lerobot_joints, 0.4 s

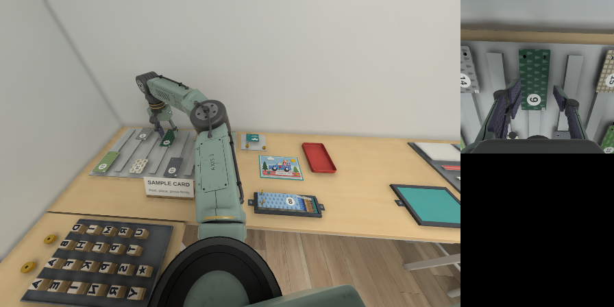R joints 11 101 -100 52 106 -90 54, 875 175 847, -1 0 -100, -23 -97 1, 60. Torso joints 605. Base. Head -11 47. Camera 235 -15 1334, 67 -13 -73, -19 -98 0
{"j1.pos": 10.5, "j2.pos": 101.4, "j3.pos": -100.2, "j4.pos": 51.8, "j5.pos": 105.7, "j6.pos": -89.9, "j7.pos": 53.7, "grip.pos": 50, "t1.pos": 604.8, "forward.pos": 0.0, "left.pos": 0.0, "turn_left.pos": 0.0, "pan.pos": -10.8, "tilt.pos": 46.8}

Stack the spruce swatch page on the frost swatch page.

{"j1.pos": 8.8, "j2.pos": 100.7, "j3.pos": -100.4, "j4.pos": 48.8, "j5.pos": 104.9, "j6.pos": -89.7, "j7.pos": 53.7, "grip.pos": 50, "t1.pos": 604.8, "forward.pos": 0.1, "left.pos": 0.0, "turn_left.pos": 0.0, "pan.pos": -10.9, "tilt.pos": 46.8}
